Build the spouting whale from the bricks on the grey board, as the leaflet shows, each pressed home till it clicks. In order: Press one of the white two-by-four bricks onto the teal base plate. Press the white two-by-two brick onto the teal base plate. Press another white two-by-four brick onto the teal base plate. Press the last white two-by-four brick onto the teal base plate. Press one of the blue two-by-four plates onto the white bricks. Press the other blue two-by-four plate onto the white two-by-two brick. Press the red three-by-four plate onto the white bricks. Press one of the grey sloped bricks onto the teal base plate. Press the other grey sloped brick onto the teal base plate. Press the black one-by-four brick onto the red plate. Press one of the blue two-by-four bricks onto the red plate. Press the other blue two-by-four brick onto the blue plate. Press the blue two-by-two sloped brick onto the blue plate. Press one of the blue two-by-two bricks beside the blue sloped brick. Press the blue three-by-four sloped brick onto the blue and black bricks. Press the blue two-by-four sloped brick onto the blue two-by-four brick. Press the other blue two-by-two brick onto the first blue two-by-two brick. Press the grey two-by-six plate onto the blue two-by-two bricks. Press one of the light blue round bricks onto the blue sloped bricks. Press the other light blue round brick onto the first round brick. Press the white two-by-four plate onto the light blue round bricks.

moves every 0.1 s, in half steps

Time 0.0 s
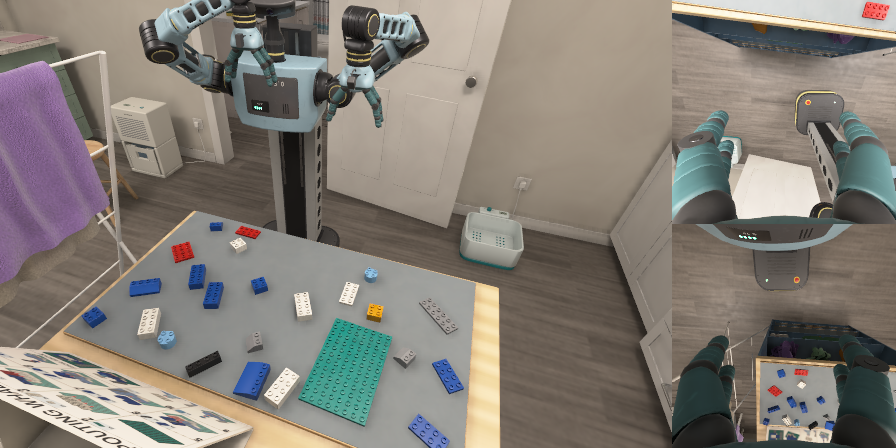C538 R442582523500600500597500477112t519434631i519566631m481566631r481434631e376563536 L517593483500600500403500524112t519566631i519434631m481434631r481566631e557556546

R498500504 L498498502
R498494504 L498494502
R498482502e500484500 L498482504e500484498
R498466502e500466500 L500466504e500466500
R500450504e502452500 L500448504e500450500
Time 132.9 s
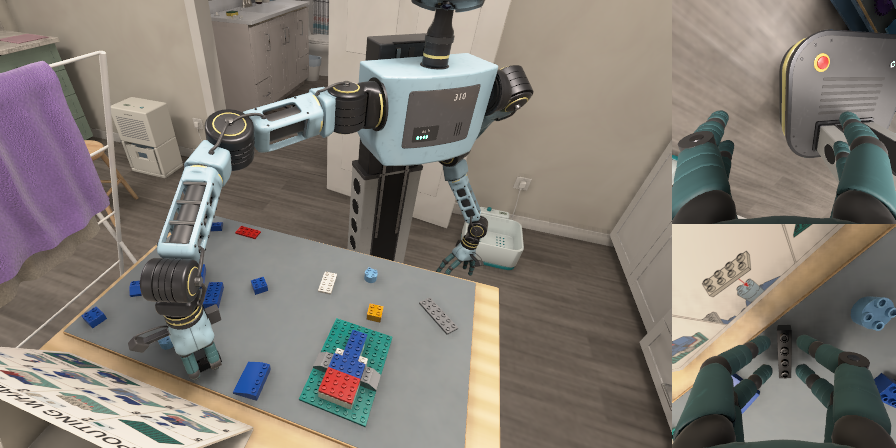C538 R442658345500600500446500584027t518478631i519521631m481521631r481479631e452580417 L626756502484598494408483465112t519566631i519434631m481434631r481566631e603636527

R500512502
R500506502t500505500m500495500r500505500
Rt500505500i500495500m500495500r500505500
Rt500505500i500495500m500495500r500505500
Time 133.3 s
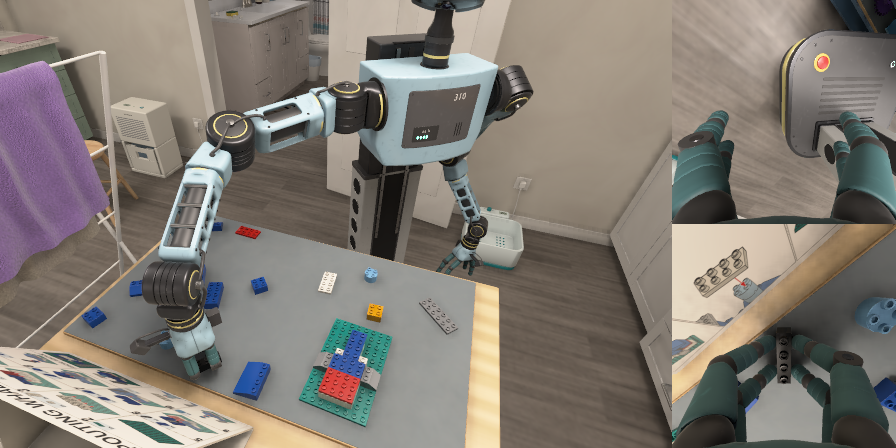C538 R442660345500600500446500584014t518485631i519515631m481515631r481485631e453580417 L626756502484598494408483465112t519566631i519434631m481434631r481566631e603636527

Rt500506500i500495500m500495500r500505500
Rt500503498i500495498m500495498r500504498
Rt500509496i500486494m500485494r500514494
Rt500515493i500477488m500476488r500522489
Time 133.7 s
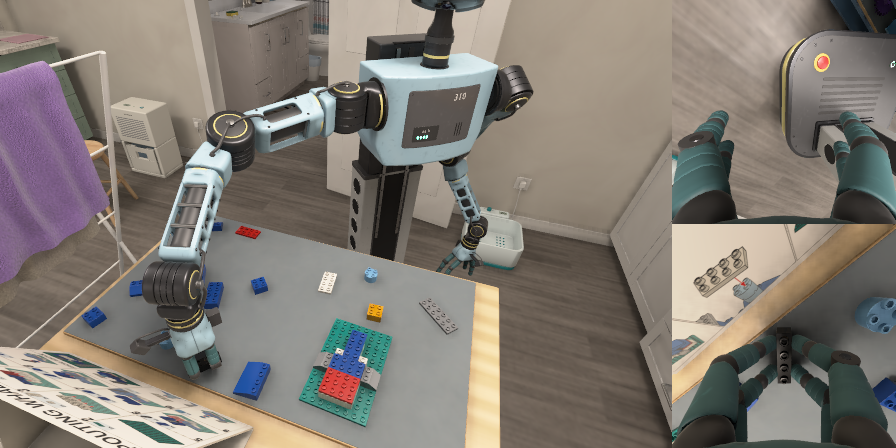C538 R442660345500600500446500584011t518487631i519514631m481513631r481487631e453580417 L626756502484598494408483465112t519566631i519434631m481434631r481566631e603636527

Rt500517492i500475487m500475486r500525487
hold
R502494502m500476487
R502488502
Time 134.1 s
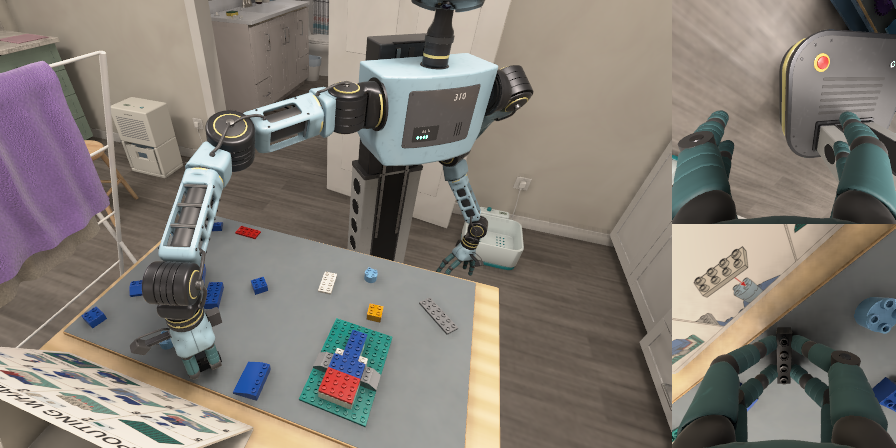C538 R442660345500600500446500584010t518488631i519513631m481513631r481487631e453580417 L626756502484598494408483465112t519566631i519434631m481434631r481566631e603636527

R506474501500502500500
R518458500500504500500
R556444496500516500500
R596438491500530500500
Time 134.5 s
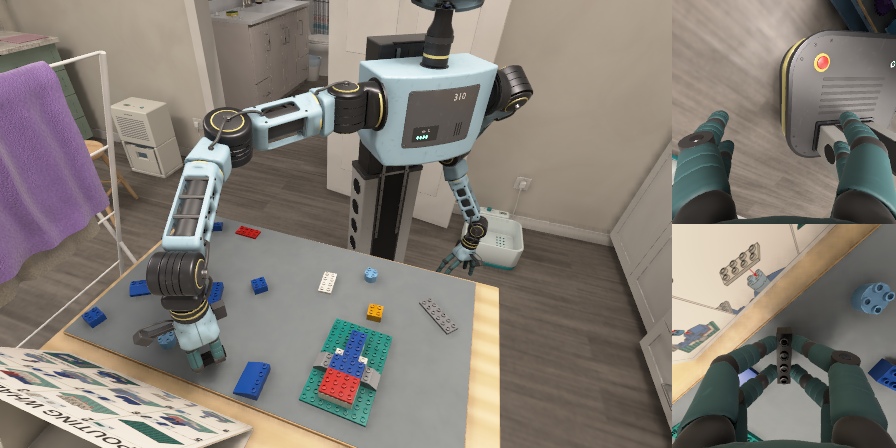C538 R448653345500600500450500587010t518488630i519513631m481513631r481487631e452579418 L626756502484598494408483465112t519566631i519434631m481434631r481566631e603636527

R634444485500548500500
R656456482500564500500
R666468482502574500500
R668472482502578500500
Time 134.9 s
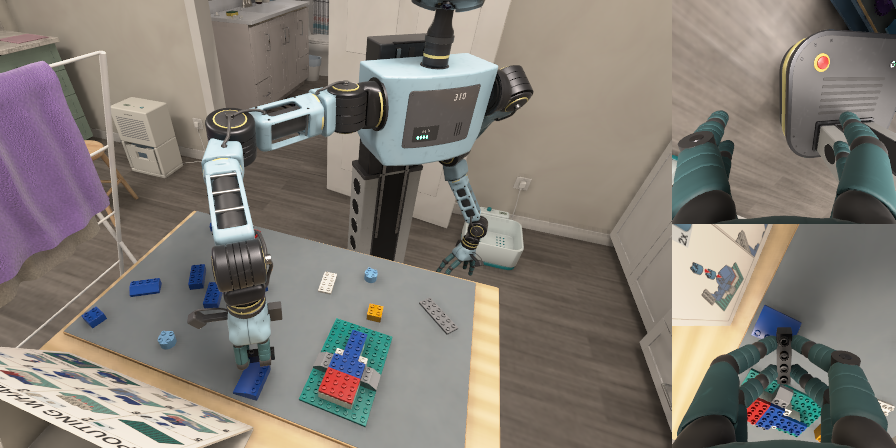C538 R474646341499600500486500599010t518488630i519513631m481513631r481487631e454578415 L626756502484598494408483465112t519566631i519434631m481434631r481566631e603636527

R666474482500576498500e549488442 Le500500500
R658474484500572498500e555486441
R645484487500560498500e557488443
R625498489500546498500
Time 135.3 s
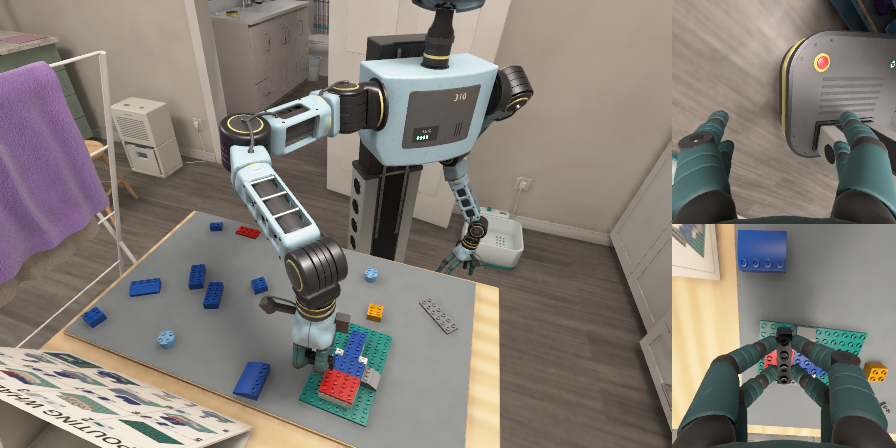C538 R500642338499600500526500597010t518488630i519513631m481513631r481487631e463576405 L626756502484598494408483465112t519566631i519434631m481434631r481566631e603636527

R590520493500530498500
R554538496500516498500
R525542501
R511532502500502500500
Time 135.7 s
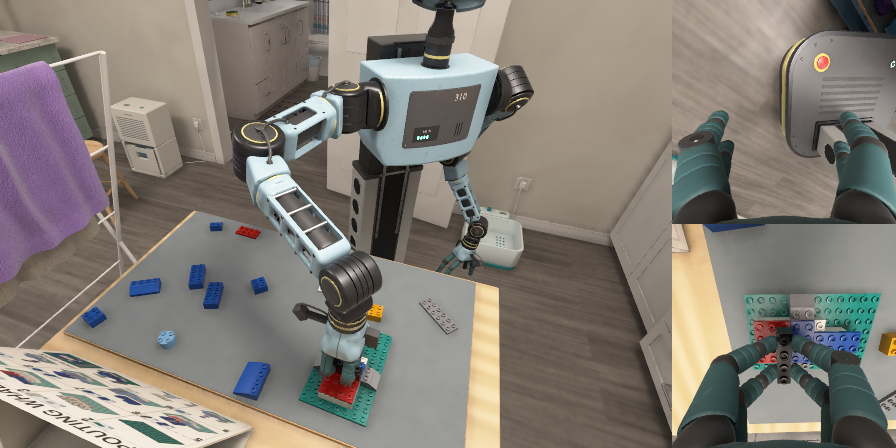C538 R510648337500600501535499594010t518488630i519513631m481513631r481487631e469577400 L626756502484598494408483465112t519566631i519434631m481434631r481566631e603636527

R503518503
hold
R500502502
hold
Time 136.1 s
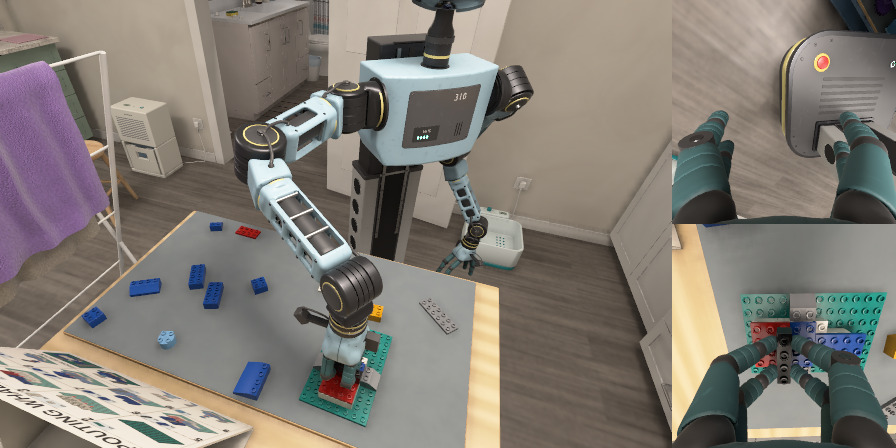C538 R510650337500600501536499593010t518488630i519513631m481513631r481487631e470578399 L626756502484598494408483465112t519566631i519434631m481434631r481566631e603636527

hold
hold
Rt500515493
hold
hold
R499498504
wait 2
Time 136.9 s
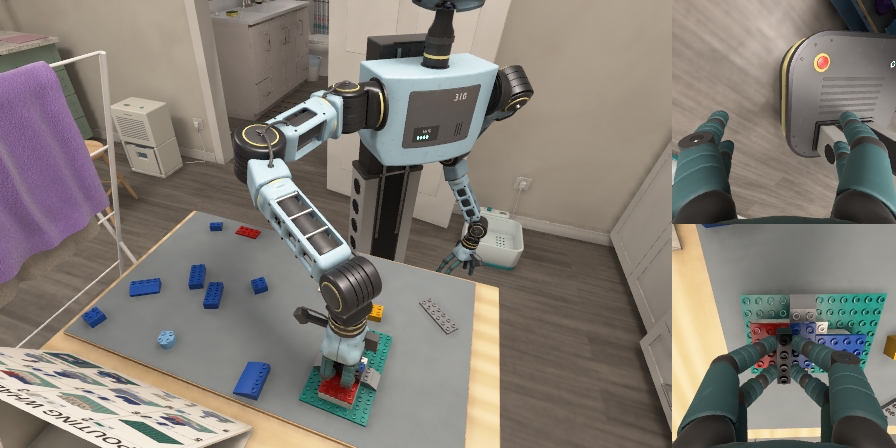C538 R510650337500600501536499593010t518488630i519513631m481513631r481487631e469578400 L626756502484598494408483465112t519566631i519434631m481434631r481566631e603636527

hold
R499498504500498500500
R497500505
R497502505
R499504504500498500500
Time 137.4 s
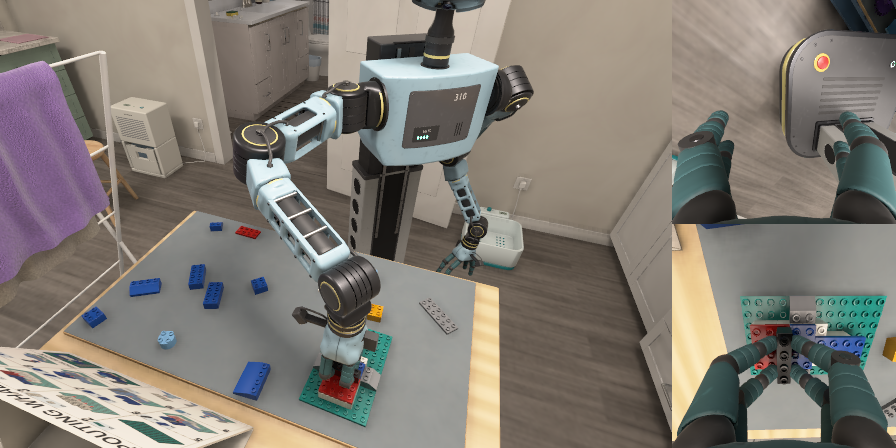C538 R509650338500600501535499594010t518488630i519513631m481513631r481487631e469578400 L626756502484598494408483465112t519566631i519434631m481434631r481566631e603636527

hold
R502504502
R502504502
R500506502
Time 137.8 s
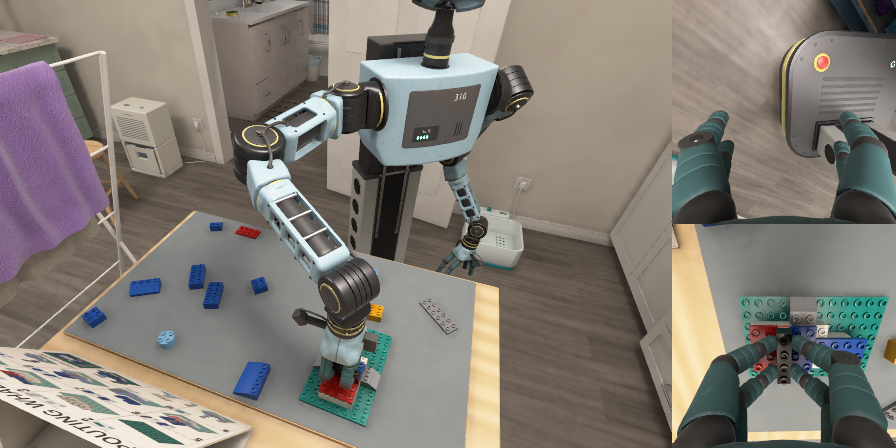C538 R509651338500600501534499594010t518488630i519513631m481513631r481487631e469578400 L626756502484598494408483465112t519566631i519434631m481434631r481566631e603636527

R500510502
R500516502
R500520502
R500522502500500500500
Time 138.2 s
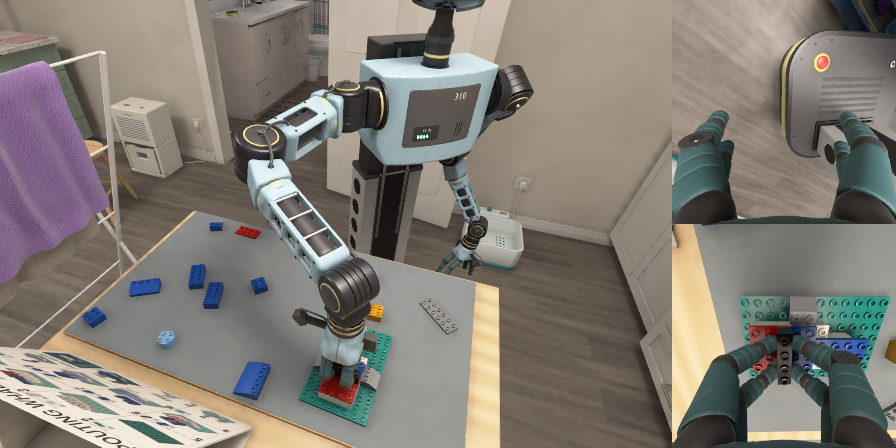C538 R509652338500600500534500594009t518488630i519513631m481513631r481488630e469578400 L626756503484598494408482465112t519566631i519434631m481434631r481566631e603636526

hold
hold
hold
hold
R498504502
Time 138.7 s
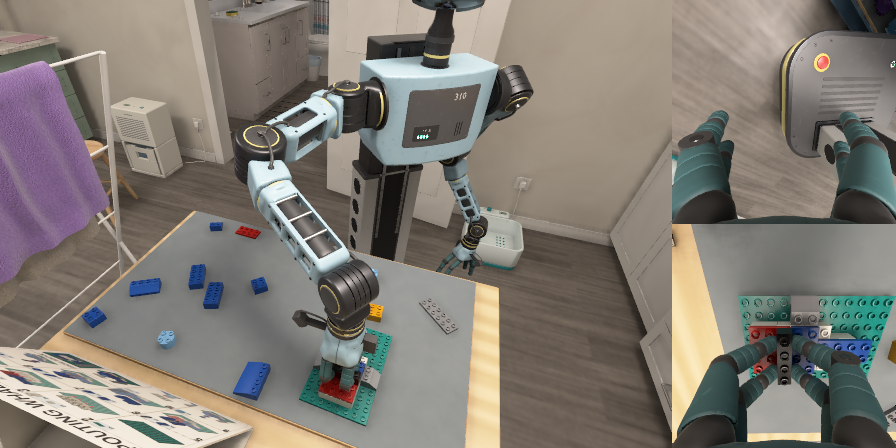C538 R509653338500600500534500594009t518488630i519513631m481513631r481487630e469579400 L626756503484598494408483465112t519566631i519434631m481434631r481566631e603636526

R498494502
R500492500
R500494500
hold
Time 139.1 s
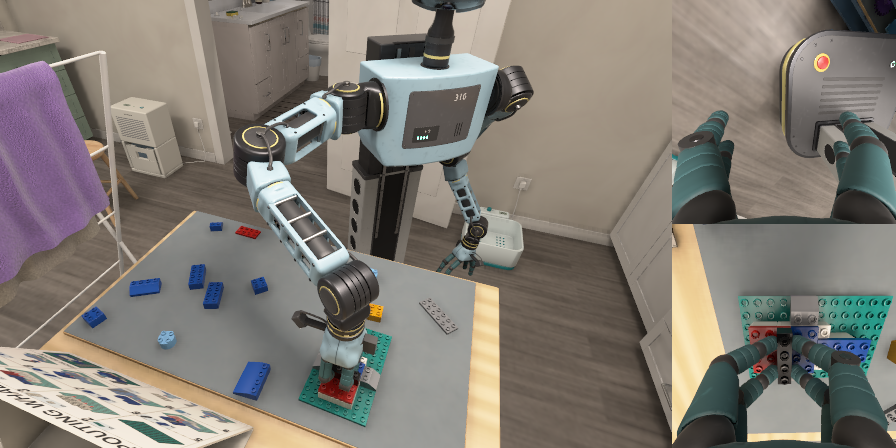C538 R509652337500600501534499594010t518488630i519513631m481513631r481487630e469579400 L626756502484598494408483465112t519566631i519434631m481434631r481566631e603636527

R500498502
R502500502
R502502502
R502502502
R501504504
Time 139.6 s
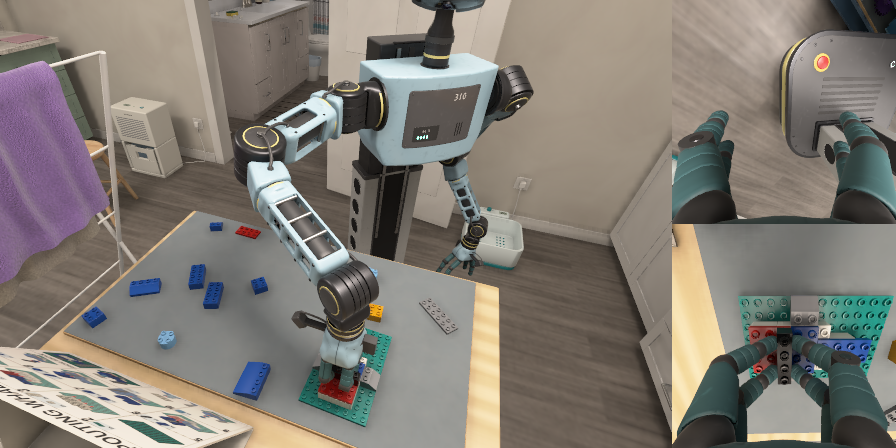C538 R509652337500600501534499594010t518488630i519513631m481513631r481487630e469579400 L626756502484598494408483465112t519566631i519434631m481434631r481566631e603636527

R501510504
R501518504
R501520504
R501522504
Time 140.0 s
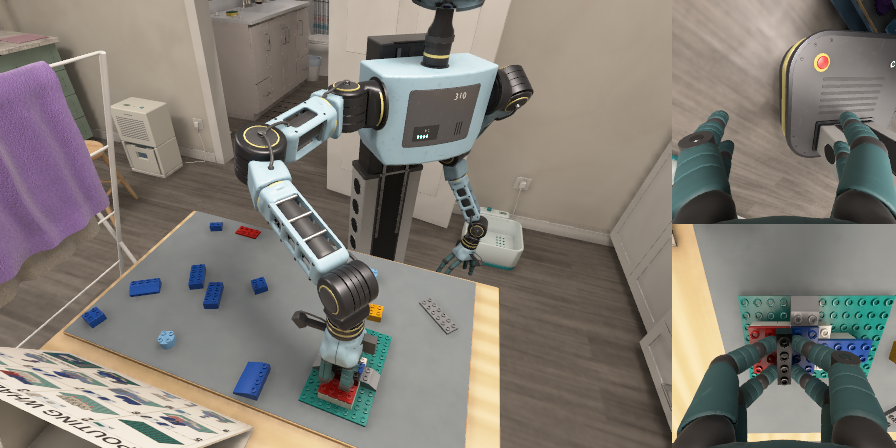C538 R509653337500600500534500594009t518488630i519513630m481513631r481487630e470579400 L626756503484598494408482465112t519566631i519434631m481434631r481566631e603636526

R500522502
hold
hold
R500510502t500518492i500474486m500474486r500526486
R500500502t500514493i500479489m500479489r500522489
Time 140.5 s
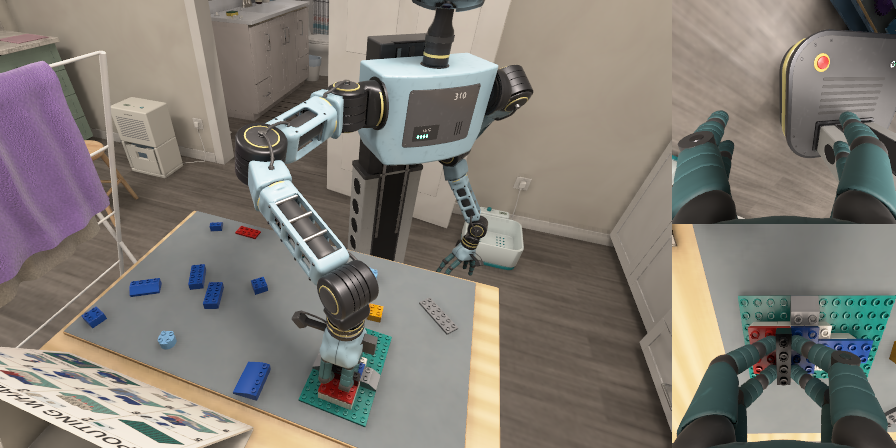C538 R509653337500600500534500594009t518487630i519513630m481512630r481487630e470579399 L626756503484598494408482465112t519566631i519434631m481434631r481566631e603636526

R500496502t500505498i500493497m500492497r500508497
Rt500499500i500501500m500501500r500499500
R501496504t500497500i500503500m500503500r500497500
Rt500495500i500504500m500504500r500495500
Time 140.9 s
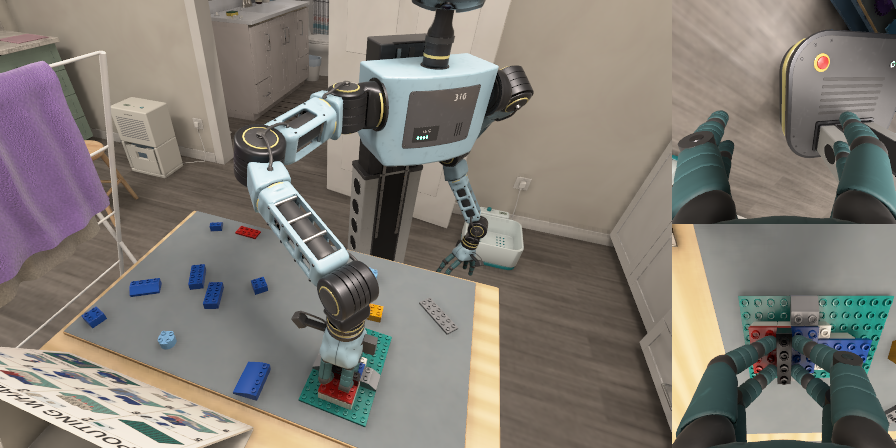C538 R509653337500600501534499594013t518486630i519515630m481514631r481485630e469579400 L626756502484598494408483465112t519566631i519434631m481434631r481566631e603636527

Rt500493500i500506500m500507500r500493500
R500494502500502500500
R500480502t500497501r500497501
R497462505t500494501i500507501m500507501r500493501
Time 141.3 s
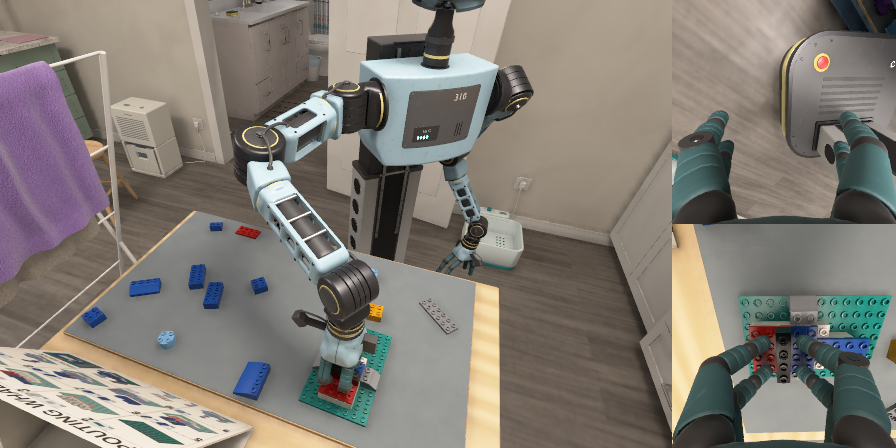C538 R509651337500600501535499594026t518479631i519521631m481521631r481479631e469579400 L626756502484598494408483465112t519566631i519434631m481434631r481566631e603636527

R478444521500498500500t500482500i500518500m500518500r500482500
R451438539500494500500t500480500i500521500m500521500r500479500
R419454563500488500500
R395476580500484500500i500509500
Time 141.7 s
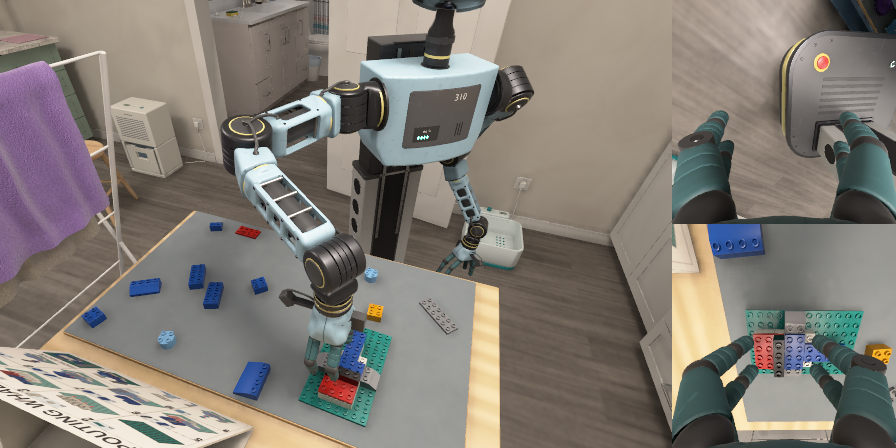C538 R504643341500600500533500594060t518461631i519537631m481538631r481462631e461576406 L626756502484598494408483465112t519566631i519434631m481434631r481566631e603636527

R381494592500480500500r500497500
R376502597502476500500
R376504597502474502500
R376504597502472502500e450514626
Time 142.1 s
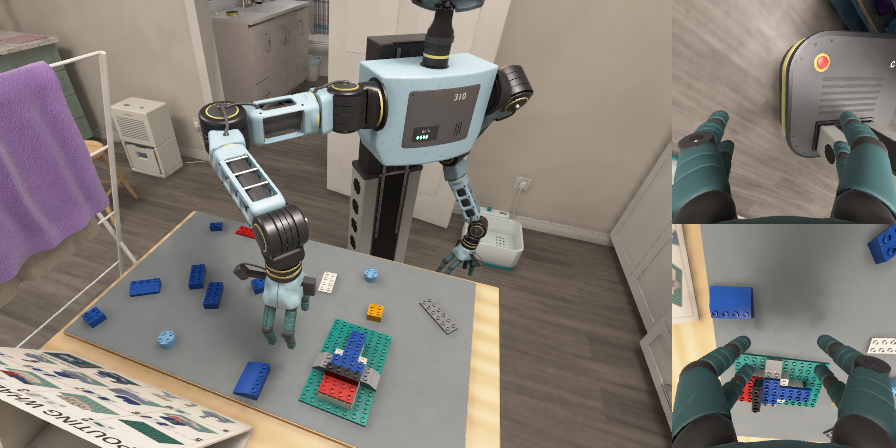C538 R481642358501600499519501598069t518458631i519543631m481543631r481457631e447577426 L626756502484598494408483465112t519566631i519434631m481434631r481566631e603636527

R376504597502472502500e458516628
R376506597502474500500e470516625
R381506593502476500500e481514621
R386506588502480500500
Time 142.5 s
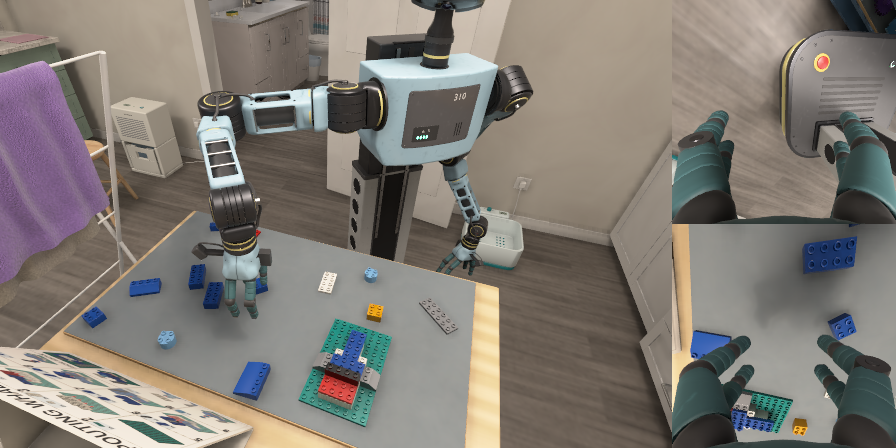C538 R462643372501600499505501600069t518458631i519543631m481543631r481457631e441580448 L626756503484598494408483465112t519566631i519434631m481434631r481566631e603636527

R400508577502482502500
R414516566500486502500
R435524549
R453532537500494502500e503504534
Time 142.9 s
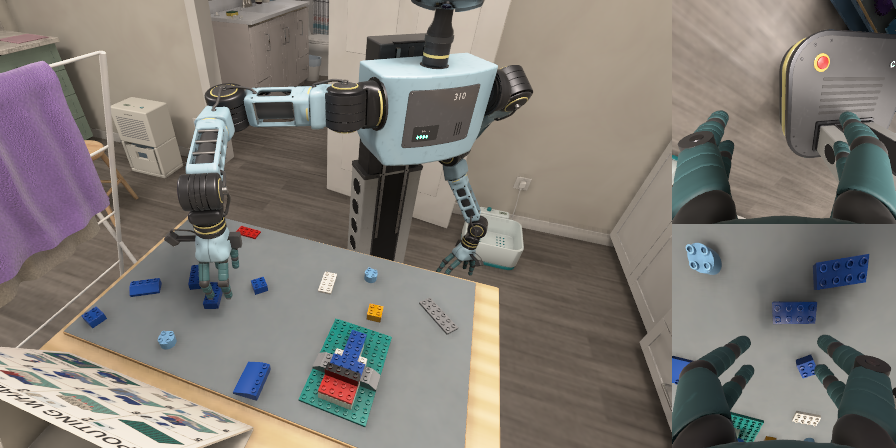C538 R444645386501600499495501600069t518458631i519543631m481543631r481457631e441580462 L626756503484598494408483465112t519566631i519434631m481434631r481566631e603636527

R474532520e501506516
R488526511e501504504
R498516502e500502500
hold
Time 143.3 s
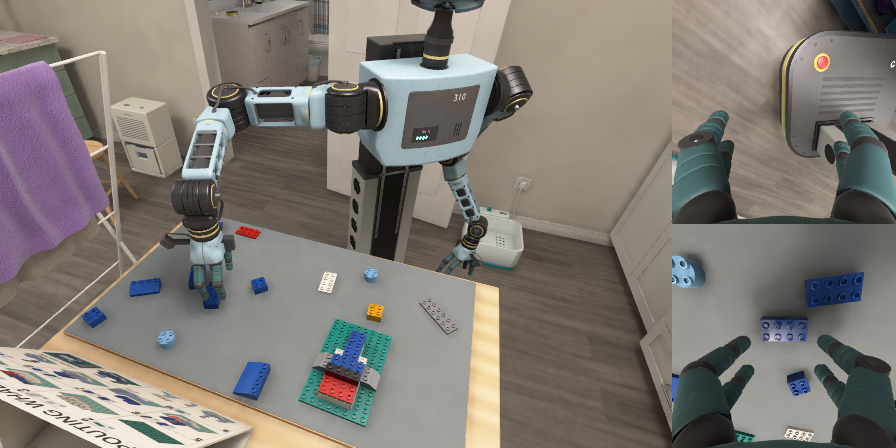C538 R440650388500600500493500600069t518458631i519543631m481543631r481457631e441581464 L626756503484598494408483465112t519566631i519434631m481434631r481566631e603636527

hold
R502500500
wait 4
R504500499
hold
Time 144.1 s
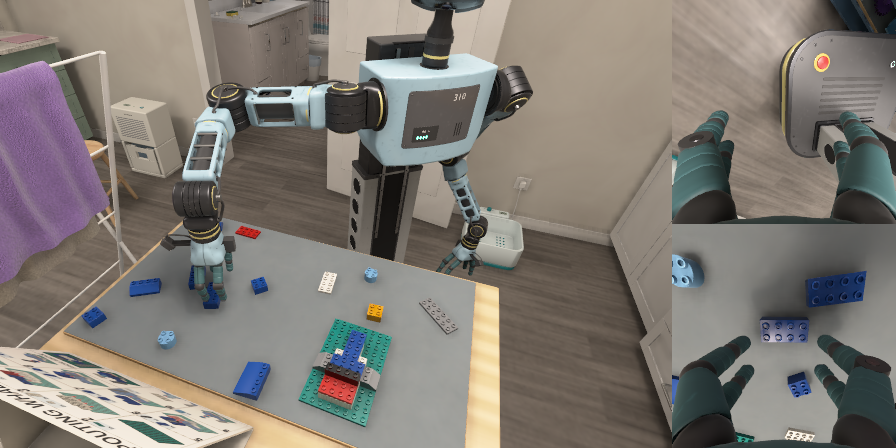C538 R441651388500600500493500600069t518458631i519543631m481543631r481457631e441581463 L626756503484598494408483465112t519566631i519434631m481434631r481566631e603636527

hold
hold
R502514500500502500500
R502530500502504500500
R502540500
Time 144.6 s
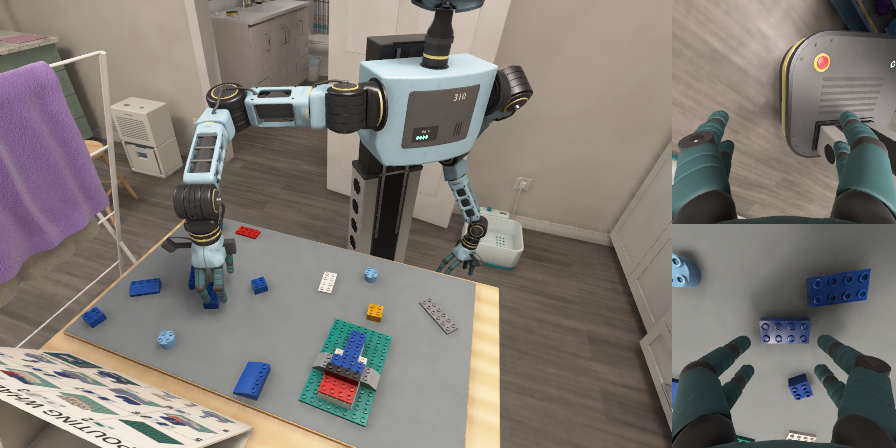C538 R441653388500600500494500600069t518458631i519543631m481543631r481457631e441581463 L626756503484598494408483465112t519566631i519434631m481434631r481566631e603636527

R502540500
R500532502
R500522502t500506500i500494500m500494500r500505500
R502514502t500512500i500488500m500488500r500511500
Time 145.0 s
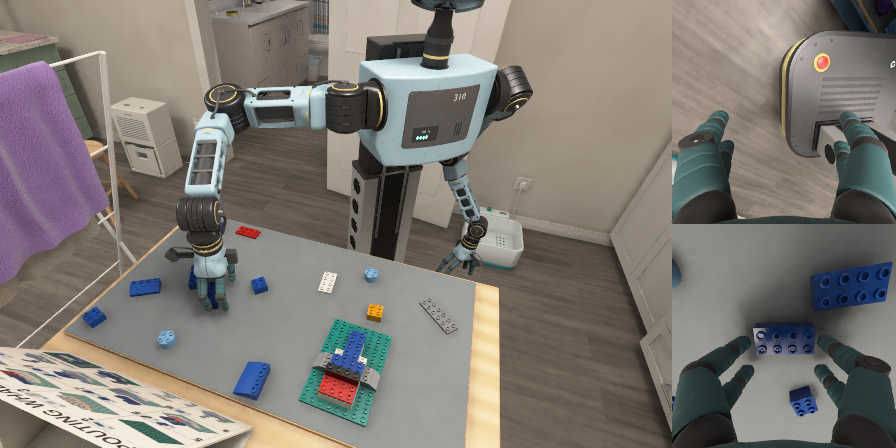C538 R441659388501600501495499600067t518459631i519542631m481542631r481458631e441581461 L626756503484598494408483465112t519566631i519434631m481434631r481566631e603636527

Rt500512500i500488500m500488500r500511500
Rt500499500i500501500m500488500r500512500
Rt500506499i500491499m500493499r500507499
Rt500519496i500471494m500478494r500523493
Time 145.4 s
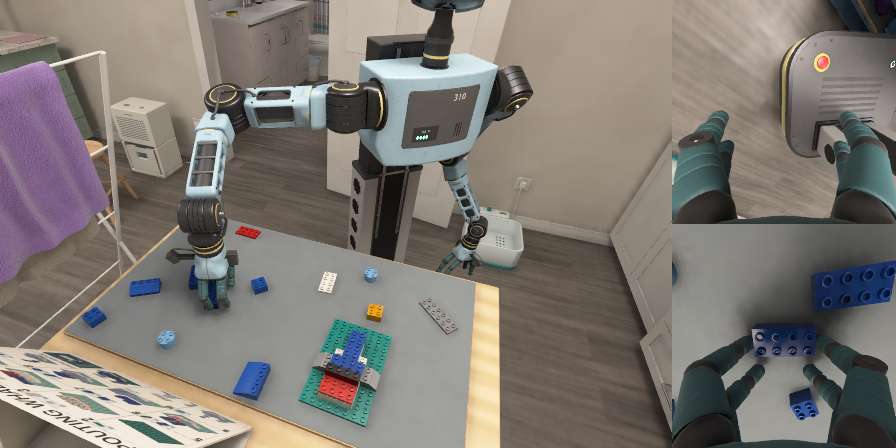C538 R441660388500600501495499600060t518463631i519539631m481529631r481471631e441581460 L626756503484598494408483465112t519566631i519434631m481434631r481566631e603636527

Rt500531491i500455484m500464484r500536484
Rt500533489i500452480m500465482r500535482
Rt500536488i500448477m500475486r500524486
Rm500484491r500516491
hold
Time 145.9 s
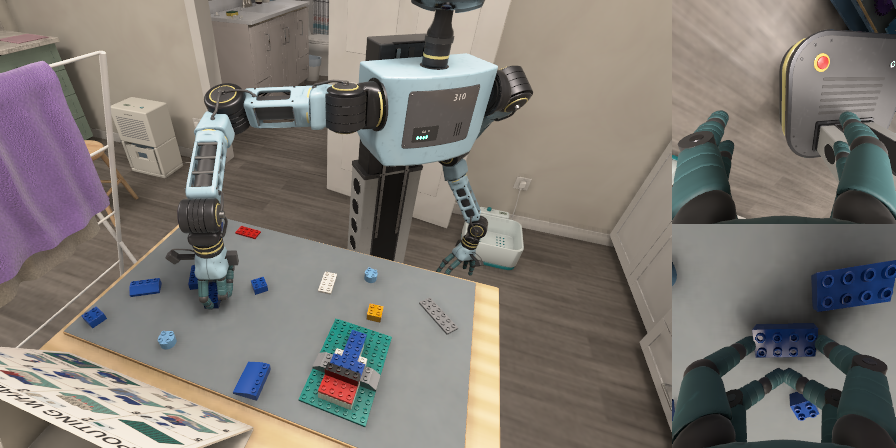C538 R441660388501600501495499600056t518465630i519538631m481505624r481495624e441581460 L626756503484598494408483465112t519566631i519434631m481434631r481566631e603636527

Rr500516491
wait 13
R500496500
R500490500e501508506
R502474500
R505456497500502500500
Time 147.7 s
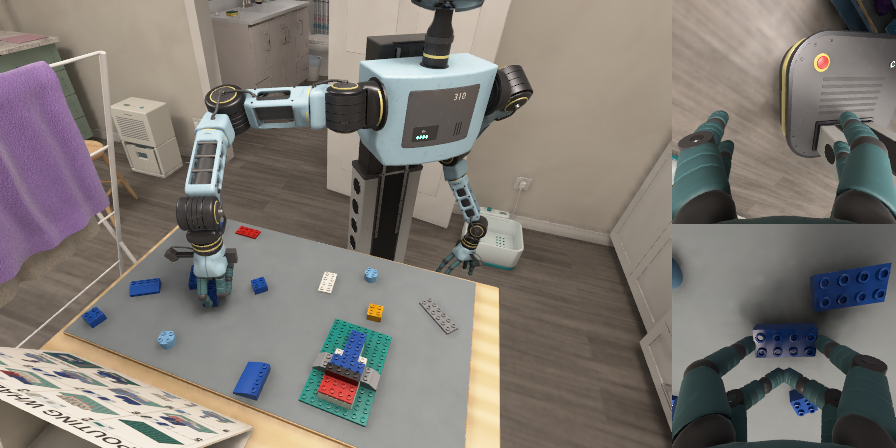C538 R441658388501600500495500600056t518465630i519538631m481505624r481495624e441582461 L626756503484598494408483465112t519566631i519434631m481434631r481566631e603636527

R526436478500514500500
R551426454500530500500
R582438425500554500500
R603458402500576500500e504496395
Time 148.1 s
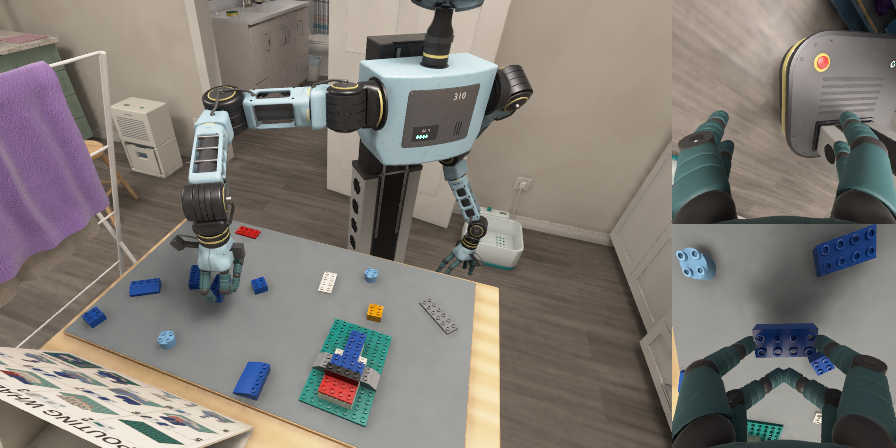C538 R450647380501600500516500599056t518465630i519538631m481505624r481495624e441581456 L626756503484598494408483465112t519566631i519434631m481434631r481566631e603636526

R617476390500598500500e512494377
R620482386500612500500e524490366
R623482387500622500500
R623484387498628500500
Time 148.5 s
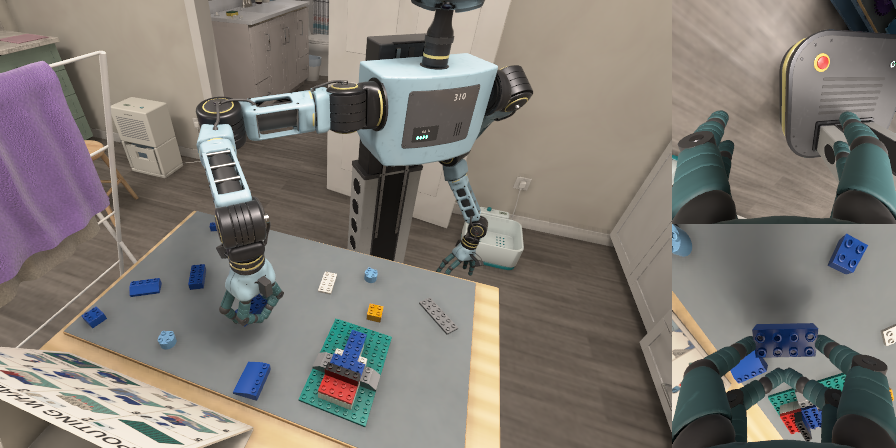C538 R470643360500600501574499568056t518465630i519538631m481505624r481495624e444579434 L626756502484598494408483465112t519566631i519434631m481434631r481566631e603636527

R623484387498628500500
R623484387498626500500
R619484390498616498500e592482380
R616488395498604500500e603480390
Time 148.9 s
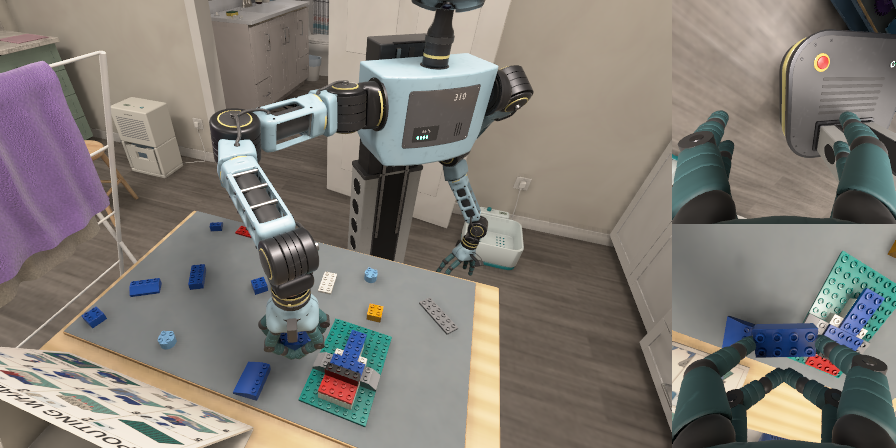C538 R488641342500600501600500509056t518465630i519538631m481505624r481495624e457576411 L626756502484598494408483465112t519566631i519434631m481434631r481566631e603636527

R604498406496582501500e602488406
R587512420496562501500
R558532446496538499500
R532548470496520499500
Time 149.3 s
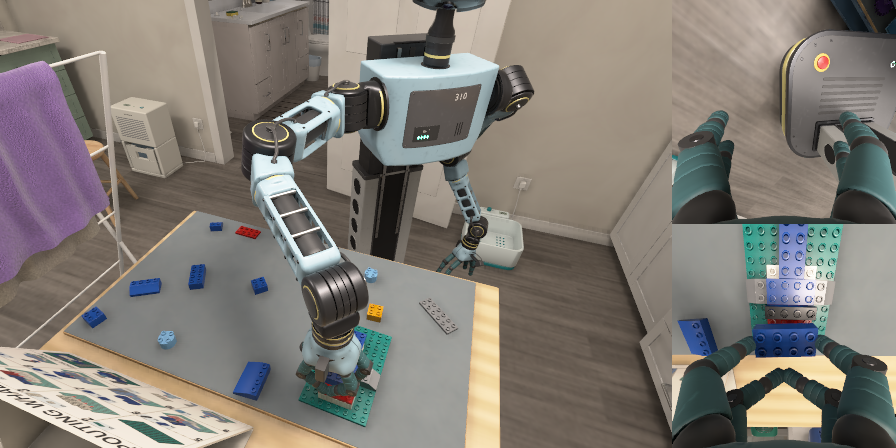C538 R505644327500600501594500467056t518465630i519538631m481505624r481495624e474575397 L627756502484598494408483465112t519566631i519434631m481434631r481566631e603636526

R512546489
R502534498
R498520500
R498508502500500500500
